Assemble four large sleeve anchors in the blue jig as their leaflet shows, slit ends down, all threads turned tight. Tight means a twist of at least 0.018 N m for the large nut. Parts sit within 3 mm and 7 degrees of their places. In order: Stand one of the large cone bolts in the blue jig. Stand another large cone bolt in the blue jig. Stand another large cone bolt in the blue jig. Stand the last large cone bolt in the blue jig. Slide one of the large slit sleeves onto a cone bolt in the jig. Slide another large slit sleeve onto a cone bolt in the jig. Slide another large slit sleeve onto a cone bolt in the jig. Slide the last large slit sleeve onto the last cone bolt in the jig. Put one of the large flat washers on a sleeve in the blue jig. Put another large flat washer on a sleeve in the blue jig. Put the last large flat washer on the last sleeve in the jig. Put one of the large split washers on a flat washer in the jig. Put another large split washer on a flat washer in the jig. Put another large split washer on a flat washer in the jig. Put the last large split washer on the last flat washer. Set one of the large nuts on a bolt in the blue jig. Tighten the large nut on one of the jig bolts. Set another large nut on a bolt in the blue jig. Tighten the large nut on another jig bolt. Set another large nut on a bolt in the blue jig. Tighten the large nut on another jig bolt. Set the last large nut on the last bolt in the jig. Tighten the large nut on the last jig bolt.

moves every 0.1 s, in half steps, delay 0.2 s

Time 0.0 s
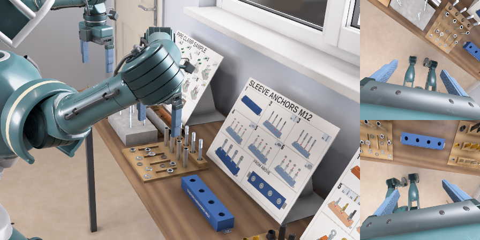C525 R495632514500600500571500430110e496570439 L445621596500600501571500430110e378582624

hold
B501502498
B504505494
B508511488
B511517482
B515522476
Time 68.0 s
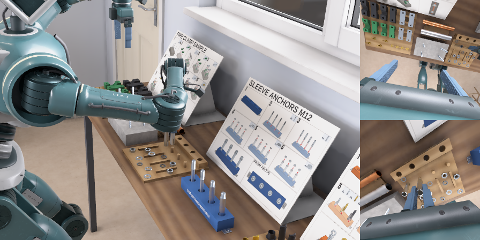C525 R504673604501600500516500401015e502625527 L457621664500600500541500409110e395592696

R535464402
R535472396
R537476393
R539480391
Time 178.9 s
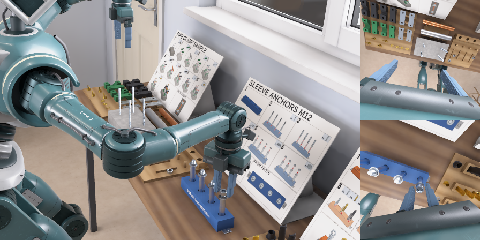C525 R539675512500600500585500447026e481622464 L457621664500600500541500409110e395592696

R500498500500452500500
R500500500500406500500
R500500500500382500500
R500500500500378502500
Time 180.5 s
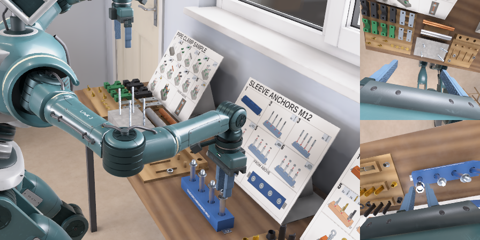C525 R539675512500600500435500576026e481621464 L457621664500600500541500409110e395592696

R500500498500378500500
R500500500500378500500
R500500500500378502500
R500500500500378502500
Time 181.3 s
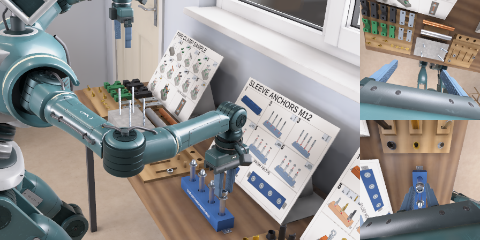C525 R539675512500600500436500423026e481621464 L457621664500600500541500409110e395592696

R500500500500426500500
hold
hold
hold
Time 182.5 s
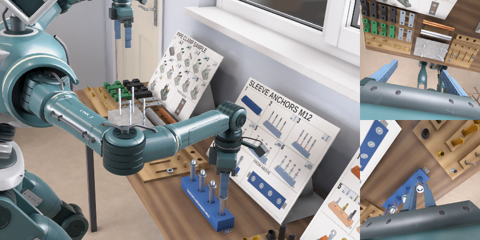C525 R539675512500600500474500403018e481620464 L457621664500600500541500409110e395592696

R500500500500622500500
R500502500500622500500
R500502500498622500500
R500502500498620500500
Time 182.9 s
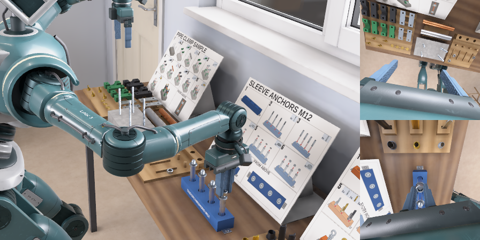C525 R539675512500600500410500457018e481621464 L457621664500600500541500409110e395592696

R500502498498620500500
R500502498500622500500
R500502498498622500500e500496500
R500502500498620500500
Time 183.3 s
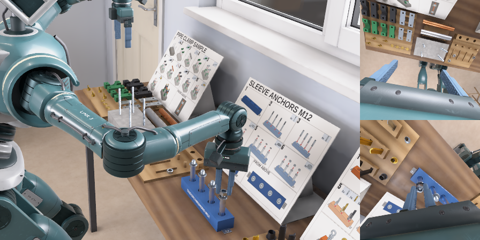C525 R539675512500600501409500542018e481622464 L457621664500600500541500409110e395592696

R500502500498622500500
R500502500498622500500
R500502500498622500500
R498502498498622500500
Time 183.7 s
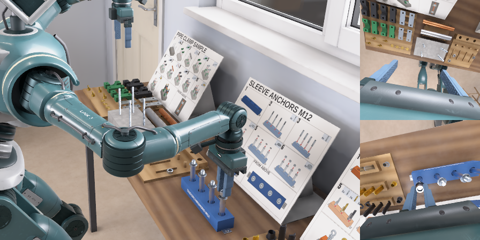C525 R539675512500600500473500596018e481622464 L457621664500600500541500409110e394592696

R498502498498622500500
R500502500498620500500
R500502500498620500500
R500502500498622500500e500498500
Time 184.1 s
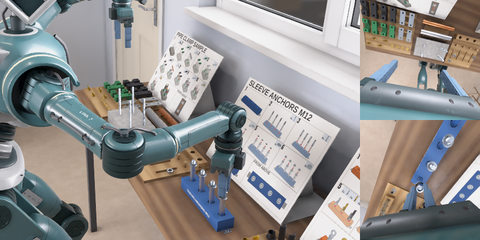C525 R539675512500600500556500583018e481622464 L457621664500600500541500409110e394592696

R500502500500622500500
R500502500500622500500
R500502500498620500500
R500502500498620500500
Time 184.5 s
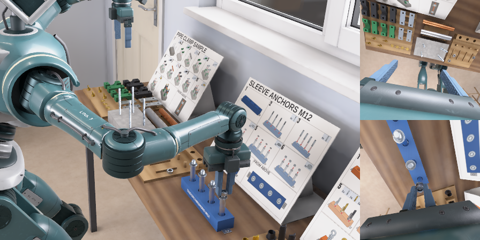C525 R539675512500600500600499509018e480622464 L457621664500600500541500409110e395591696

R500502500500596500500
R500502500500550500500
hold
R500502500
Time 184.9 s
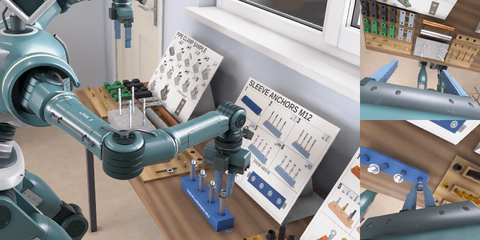C525 R539675512501600500585499448018e480623464 L457621664500600500541500409110e395591696

hold
R500502500500500502510
R500502500500500502508
hold
R500500500500498500500
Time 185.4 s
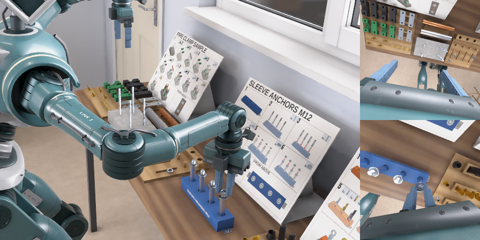C525 R539675512500600500585500447024e481623464 L457621664500600500541500409110e394592696

R500500500500472500500
R500500500500426500500
R500500500500392500500
R500498500502380500500e500492498
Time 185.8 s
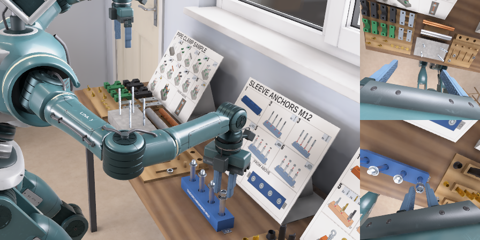C525 R539676512500600500591500459026e481623464 L457621664500600500541500409110e394591696

R500498500502380500500
R500498500502378500500
R500502500500380500500
R500500500500378500500
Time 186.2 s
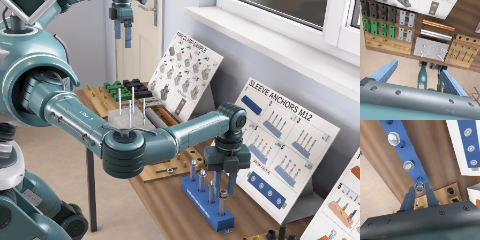C525 R539675512500600500591500542026e481622464 L457621664500600500541500409110e394591696

R500500500500380500500
R500500500500378500500
R500500500502378500500
R500500500502378502500
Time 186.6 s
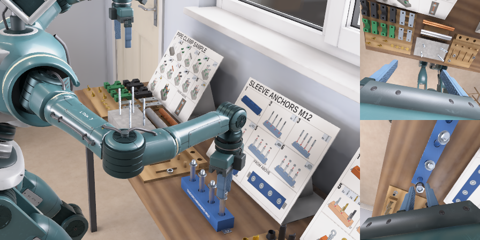C525 R539675512500600500527500596026e481622464 L457621664500600500541500409110e394591696

R500500500500380500500e502490500
R500500502500380500500
R500498500500380500500
R500500500502378502500
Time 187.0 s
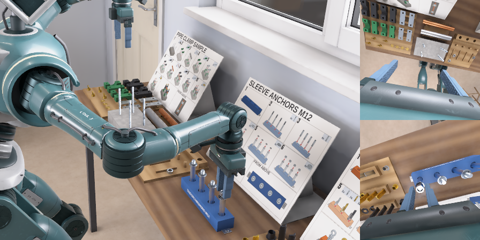C525 R539676512500600500443500582026e481621464 L457621664500600500541500409110e395592696

R500500498502378500500
R500500500500378500500
R500500500500380500500
R500500500500380502500
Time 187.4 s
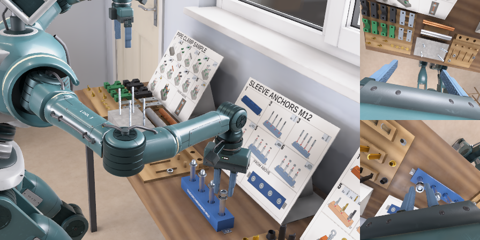C525 R539675512500600500400500509026e481621464 L457621664500600500541500409110e395592696

R500500498502378502500
R500500500502378500500
R500500500500378500500
R500500500500378500500
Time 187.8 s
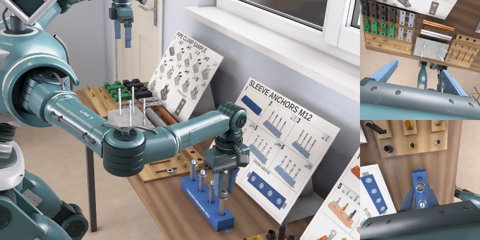C525 R539675512500600500429500430026e481621464 L457621664500600500541500409110e395592696

R500500500500404500500
R500500500500452500500
R500500500500486500500
hold
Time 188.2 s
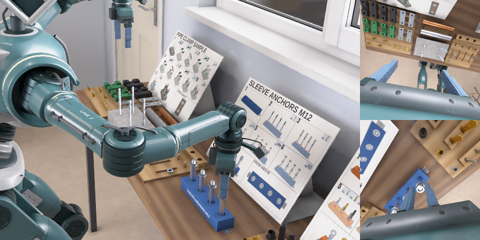C525 R539675512500600500495500400026e481621464 L457621664500600500541500409110e395592696

hold
R500500500500502500474
hold
R500500500500500500500
hold
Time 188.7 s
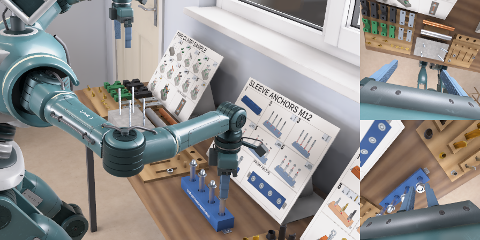C525 R539675512500600500497500400021e481621464 L457621664500600500541500409110e395592696

hold
hold
R500500500500526500500e500490498
R500500500500572500500
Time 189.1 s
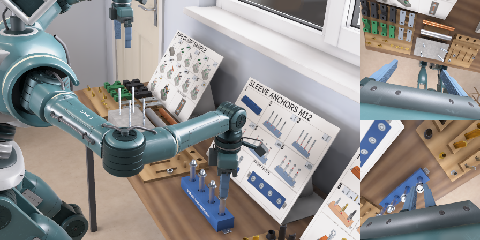C525 R539675512500600500497500400018e481621464 L457621664500600500541500409110e395592696

R500500500500606500500
R500500500500620500500
R500500500500620500500
R500500500498622500500
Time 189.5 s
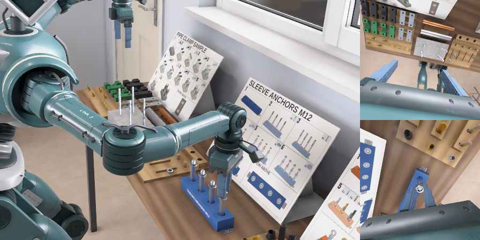C525 R539675512500600500437500422018e481620464 L457621664500600500541500409110e395592696

R500500500498622500500
R500500500498620500500
R500500500500622498500
R500500500498622498500
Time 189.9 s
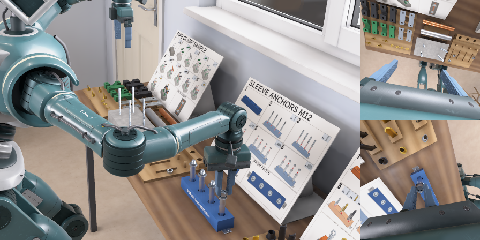C525 R539675512500600500400500498018e481621464 L457621664500600500541500409110e395592696

R500500500498622500500
R500500500500622500500
R500500500500622500500
R500502500500620500500e500498500
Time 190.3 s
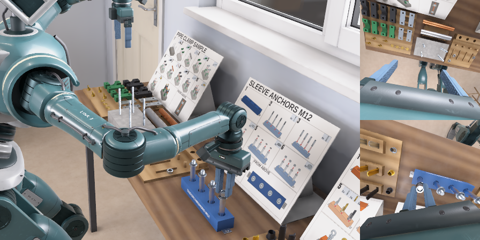C525 R539676512500600500435500576018e481622464 L457621664500600500541500409110e395592696

R500502500498622500500
R500502500498622500500
R500502500500620500500
R500502500500620500500
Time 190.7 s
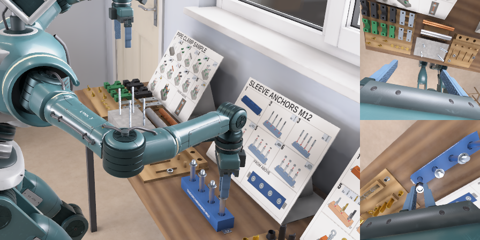C525 R539676512500600500516500599018e481622464 L457621664500600500541500409110e395592696

R500502500500622500500
R500502502498622500500
R500502502498622500500e500498500
R500502500500620500500
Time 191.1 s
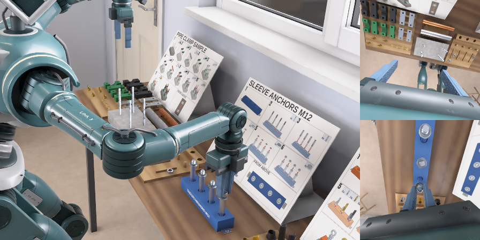C525 R539676512500600500586500551018e481623464 L457621664500600500541500409110e395592696

R500502500500622500500
R500502500500620500500
R500502502500594500500
R500502500500548500500
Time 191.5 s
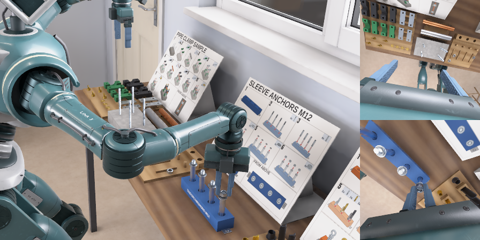C525 R539676512500600500594500467018e481623464 L457621664500600500541500409110e395592696

R500502500500514500500
hold
hold
R500502500500500500510
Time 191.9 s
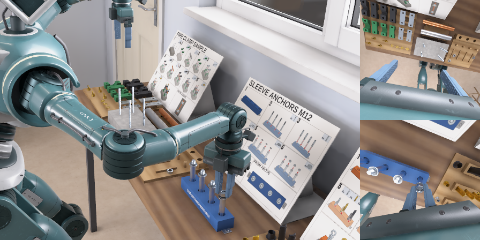C525 R539676512500600500585500447018e481623464 L457621664500600500541500409110e395592696

R500502500500500500508
hold
hold
R500498500500472500500
R500498500500426500500
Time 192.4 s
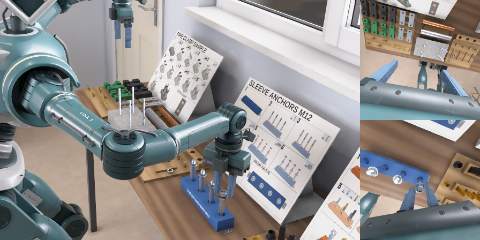C525 R539676512500600500585500447026e481623464 L457621664500600500541500409110e395592696

R500500502502392500500
R500500502502382500500
R500500500500380500500
R500500498500378500500e502490500
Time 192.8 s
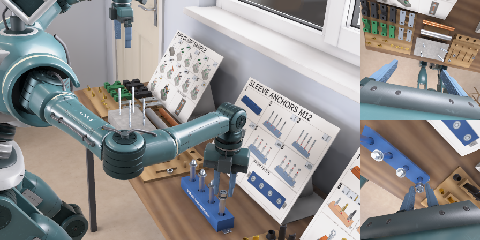C525 R539676512500600500600500500026e481623464 L457621664500600500541500409110e395592696

R500500500500378500500
R502498500502378500500
R500500500502380502500
R500500500500380502500
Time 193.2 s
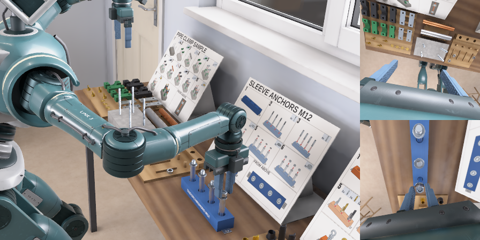C525 R539676512500600500564500577026e481622464 L457621664500600500541500409110e395592696

R500500500500378500500
R500500500502378500500
R500500498502378500500
R500500498500380500500
